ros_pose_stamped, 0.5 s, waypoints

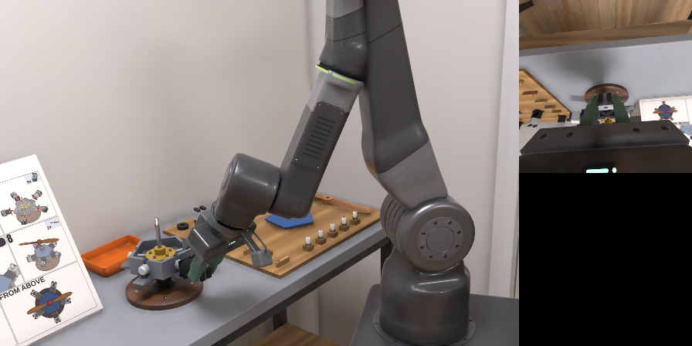R 422 70 898, 51 -23 -83, 41 91 0, 25. Base. Camera -26 988 1424, 32 -89 -33, -94 -32 -6
pose: {position: {x: 0.4224, y: 0.0702, z: 0.8980}, orientation: {x: 0.202, y: 0.935, z: -0.061, w: 0.286}}
gripper: {position: 0.0254}
base: {forward: 0.0000, left: 0.0000, turn_left: 0.000}

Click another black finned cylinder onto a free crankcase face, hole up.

pose: {position: {x: 0.4388, y: 0.0627, z: 0.8948}, orientation: {x: 0.203, y: 0.935, z: -0.062, w: 0.284}}
gripper: {position: 0.0003}
base: {forward: 0.0000, left: -0.0001, turn_left: 0.000}
